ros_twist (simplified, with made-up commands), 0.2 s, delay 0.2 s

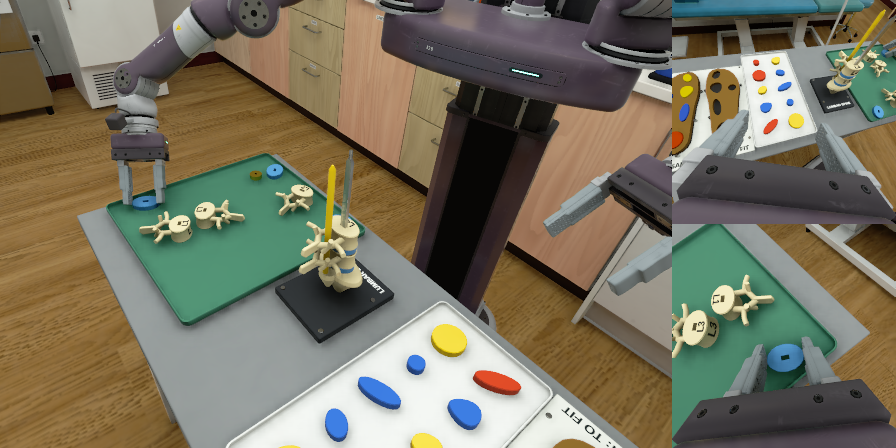R 517 -476 24, 44 43 -79, 70 -71 0, 49. L 401 242 217, 60 -46 -66, -64 -77 -5, 94. Base. Camera 876 191 532, -66 -41 -63, -57 82 6

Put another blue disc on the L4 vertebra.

right_twist: {linear: {x: -0.002, y: 0.006, z: 0.182}, angular: {x: -0.04, y: 0.04, z: -0.18}}
right_gripper: {position: 0.045}
left_twist: {linear: {x: 0.000, y: 0.000, z: 0.000}, angular: {x: 0.00, y: 0.00, z: 0.00}}
left_gripper: {position: 0.094}
cmd_vel: {linear: {x: 0.000, y: 0.000}, angular: {z: 0.00}}
